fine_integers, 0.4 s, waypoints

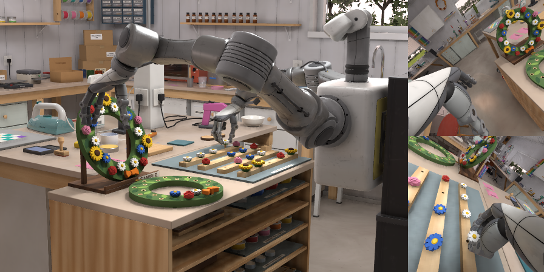R 751 -457 926, 0 0 -100, 56 83 0, 23, tips 15 30 134, 26 69 136, 7 70 135, -11 44 66. L 523 496 1152, 0 0 -100, -100 0 0, 104, tips 9 10 133, 25 -112 135, 6 -113 135, -11 -113 131. Base. Camera -546 1704 1421, 53 -82 -19, -84 -54 1
75096,-45733,92613,9197,30025,-8,2312,1521,3012,13400,2606,6937,13599,670,6951,13509,-1067,4384,6633,52343,49649,115229,22209,-22203,-28,10370,877,992,13309,2488,-11246,13485,649,-11257,13531,-1134,-11320,13130,0,0,0

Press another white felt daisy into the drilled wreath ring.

73538,-41125,95779,9204,30006,9,812,1762,5562,12506,2362,5342,13048,615,5755,13003,-1067,4501,6139,52337,49674,115191,22213,-22211,-14,10370,877,991,13309,2491,-11246,13485,653,-11257,13531,-1134,-11320,13130,-6,79,0
